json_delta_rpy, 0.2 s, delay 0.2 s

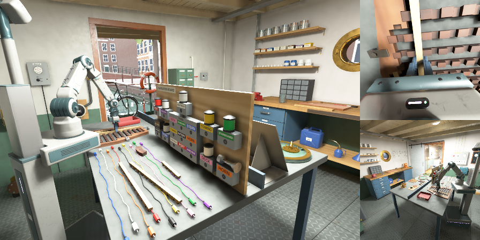R 485 120 891, -1 0 -100, -46 -89 1, 15. Base. Camera -473 -1106 1348, 82 51 -25, 53 -85 -2

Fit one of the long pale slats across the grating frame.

{"arm": {"position": {"x": 1.6, "y": 3.4, "z": 0.0}, "grip": 0.00}}
